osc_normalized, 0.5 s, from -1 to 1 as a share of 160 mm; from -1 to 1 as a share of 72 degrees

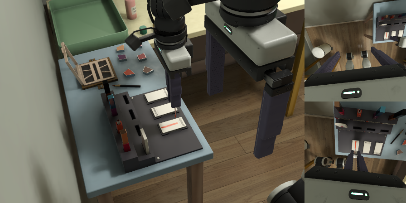R 431 -306 98, 0 0 -100, -9 -100 0, 13. L 440 -18 311, 0 0 -100, 0 -100 0, 128. Base. Camera 652 300 691, -19 -71 -68, -94 34 -9

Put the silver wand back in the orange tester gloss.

[0.459, -0.018, 0.395, 0.000, 0.000, 0.000, 0.87, 0.000, 0.000, 0.000, 0.000, 0.000, 0.000, -1.00, 0.000, 0.000, 0.000]
